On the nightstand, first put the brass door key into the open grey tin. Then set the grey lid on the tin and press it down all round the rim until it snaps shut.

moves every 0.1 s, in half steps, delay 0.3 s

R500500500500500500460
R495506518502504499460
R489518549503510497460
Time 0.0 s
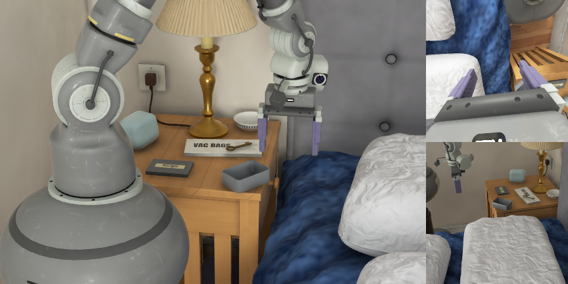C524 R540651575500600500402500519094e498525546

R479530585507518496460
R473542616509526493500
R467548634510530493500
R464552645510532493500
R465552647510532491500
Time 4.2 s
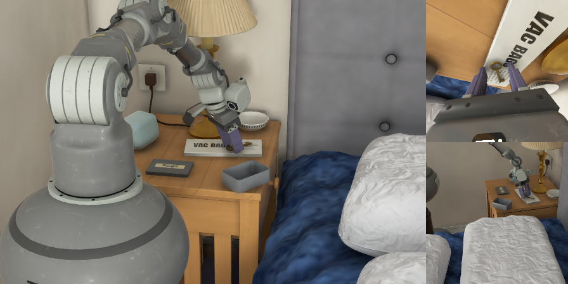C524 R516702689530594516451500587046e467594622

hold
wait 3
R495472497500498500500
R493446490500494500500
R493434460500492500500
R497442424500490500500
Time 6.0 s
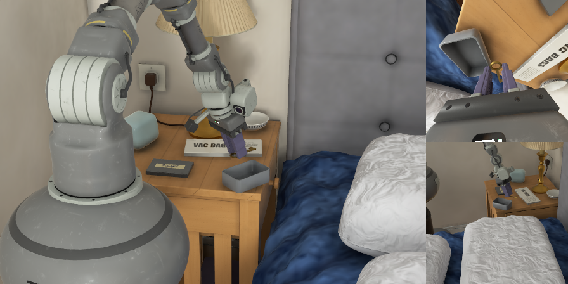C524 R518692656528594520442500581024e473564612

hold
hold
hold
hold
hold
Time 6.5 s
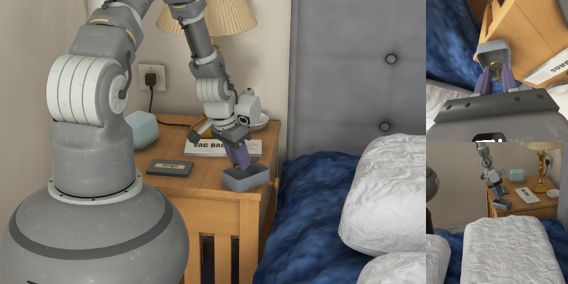C524 R519692643527594521440500580024e478559608

R499522498
R499544498
R499558498
R500554500
R499544498
R499534498
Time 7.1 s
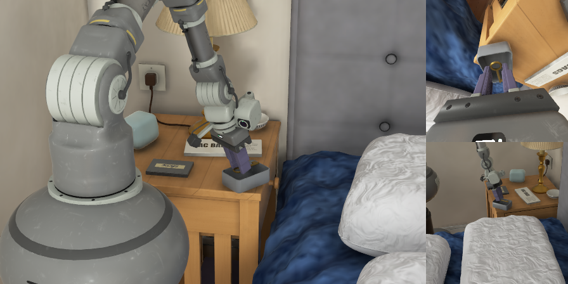C524 R519694642527594520440500580024e478561609

R499522498
R500512500500500500510
R500504500500500500505
hold
hold
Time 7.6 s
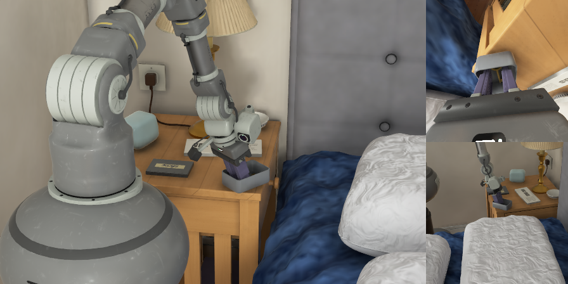C524 R519703642527594520440500580024e480568612

hold
hold
hold
hold
R500484500
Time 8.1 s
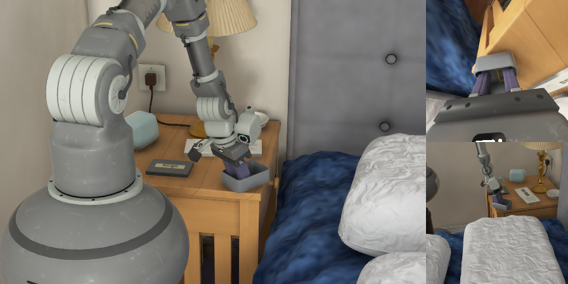C524 R519704642527594520440500580029e480569612

R500466500
R500444500
R498432501
R487434506501506504500
R472446512500514506540
R453468524497526511540
R435486533496534516540
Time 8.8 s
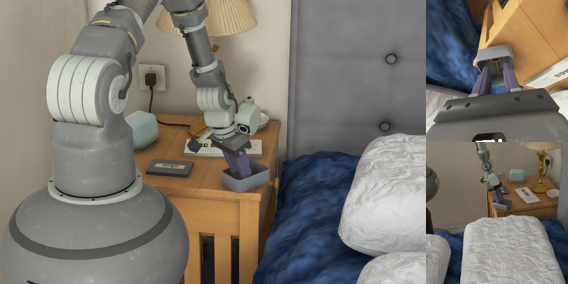C524 R519696642527594520440500580029e479564610

R422500539495542518540
R415506543495544520540
R412510542495546520540
R413510544495546520528
R413510544495546520500
